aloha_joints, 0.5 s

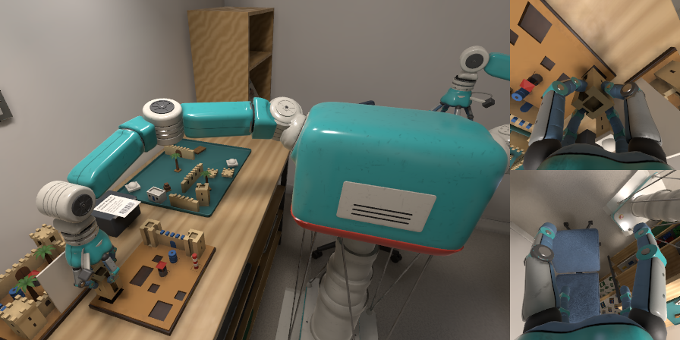R joints 94 75 -59 125 115 -98 -15, 344 -239 261, 0 0 -100, 0 100 0, 126, tips 0 -73 123, 72 0 123, 0 72 123, -72 0 123. L joints 120 133 71 67 81 80 0, -379 589 94, -1 0 -100, -100 3 1, 28, tips 0 21 124, 23 0 123, 0 -21 123, -23 0 123. Torso joints 372. Base. Camera -661 158 632, 81 22 -54, 27 -96 1
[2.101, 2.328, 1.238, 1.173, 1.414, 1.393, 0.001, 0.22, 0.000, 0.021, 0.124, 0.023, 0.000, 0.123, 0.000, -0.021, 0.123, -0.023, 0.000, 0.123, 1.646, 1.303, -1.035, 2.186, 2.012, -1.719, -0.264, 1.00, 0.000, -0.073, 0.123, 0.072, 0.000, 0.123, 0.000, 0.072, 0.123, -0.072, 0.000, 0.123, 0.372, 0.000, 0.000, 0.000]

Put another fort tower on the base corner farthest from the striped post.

[2.110, 2.330, 1.242, 1.174, 1.415, 1.379, 0.000, 0.10, -0.001, 0.008, 0.118, 0.016, 0.004, 0.120, -0.004, -0.014, 0.120, -0.008, 0.004, 0.116, 1.646, 1.303, -1.036, 2.186, 2.011, -1.719, -0.264, 1.00, 0.000, -0.073, 0.123, 0.072, 0.000, 0.123, 0.000, 0.072, 0.123, -0.072, 0.000, 0.123, 0.372, 0.000, 0.000, 0.000]
